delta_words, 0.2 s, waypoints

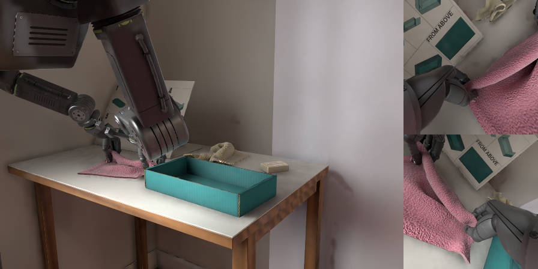R -164 324 1059, 1 100 3, 39 -4 92, 5, tips 15 36 102, 18 54 106, 3 53 106, -11 50 102, -23 51 92. L -310 323 1182, -3 100 -4, -61 -5 -79, 5, tips 16 -35 103, 18 -53 106, 4 -52 106, -11 -49 102, -23 -50 92. Base. Camera 1082, 0 20 98, 100 1 0

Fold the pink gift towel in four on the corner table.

R right 4 down 4 away 8 tipaway 0 open 25t496478504i500505500m500507500r500510500l500509500 L right 6 down 1 away 7 tipaway 0 open 22t495520501i500495499m500494499r500490500l500489500 B500500500
